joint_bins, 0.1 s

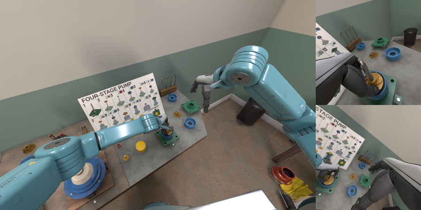R joints 47 50 -29 132 48 -103 50, 433 -250 334, 0 0 -100, 100 0 0, 96, tips 15 -12 123, 21 106 124, 4 106 125. L joints 58 0 -88 67 31 -44 72, 477 -142 84, -11 -32 -94, -95 31 1, 25, tips 15 -19 125, 15 -76 124, 7 -43 74. Torso joints 407. Base. Camera 117 -16 665, 68 -14 -72, -20 -98 0

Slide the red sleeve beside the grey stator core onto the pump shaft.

127 131 137 127 138 130 127 255 128 128 128 128 128 128 128 128 128 131 133 130 137 131 123 127 57 128 128 128 128 128 128 128 128 128 128 128 128 128
